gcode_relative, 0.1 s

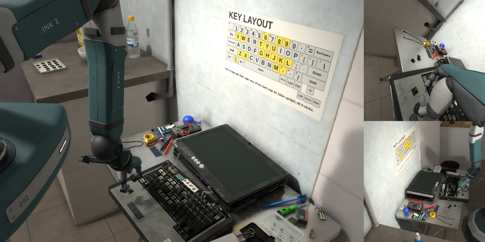R 198 363 55, 1 -10 -99, 33 94 -9, 14, tips 17 26 106, 17 68 108, 6 43 75. Base. Camera 387 -313 695, -4 86 -51, 100 5 0

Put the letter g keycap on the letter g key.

G91 G1 X0.7 Y-0.1 Z0.0 A3.0 B2.5 C-5.5 S14.1
